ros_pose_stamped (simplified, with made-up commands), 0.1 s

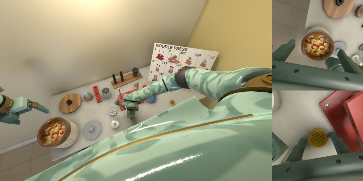R 307 -103 19, 0 0 -100, 91 -42 0, 66. L 420 344 253, 0 1 -100, 0 -100 -1, 110. Base. Head -26 60. Camera 84 -29 740, 45 -22 -87, -43 -90 0
right_pose: {position: {x: 0.3070, y: -0.1029, z: 0.0194}, orientation: {x: -0.842, y: -0.540, z: 0.002, w: 0.001}}
right_gripper: {position: 0.0658}
left_pose: {position: {x: 0.4202, y: 0.3440, z: 0.2534}, orientation: {x: -1.000, y: 0.000, z: -0.001, w: 0.005}}
left_gripper: {position: 0.1100}
base: {forward: 0.0000, left: 0.0000, turn_left: 0.000}
head: {pan: -0.450, tilt: 1.051}

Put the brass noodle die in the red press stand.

right_pose: {position: {x: 0.3066, y: -0.1035, z: 0.0203}, orientation: {x: -0.842, y: -0.540, z: 0.002, w: 0.000}}
right_gripper: {position: 0.0258}
left_pose: {position: {x: 0.4203, y: 0.3440, z: 0.2534}, orientation: {x: -1.000, y: 0.000, z: -0.001, w: 0.005}}
base: {forward: 0.0001, left: -0.0002, turn_left: 0.000}
